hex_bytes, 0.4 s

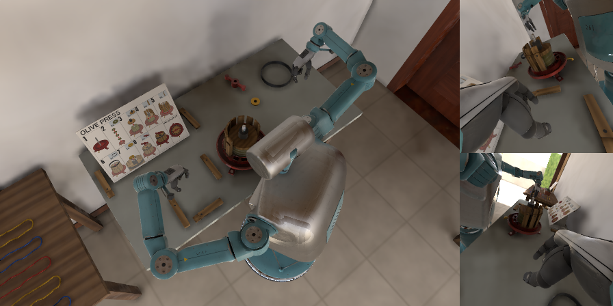R 346 1161 947, 12 94 -32, -93 -1 -37, 19, tips 15 23 125, 15 71 126, 6 43 74. L -180 1218 450, 22 97 -10, -43 1 -90, 31, tips 15 -15 124, 15 -78 126, 7 -44 74. Base. Camera 2107, 1 90 43, 100 -1 0

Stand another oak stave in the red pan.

800800800800800800CB98008008008008008008008008006F89D79A277168CB3DADA800800800800800800800800800800800800
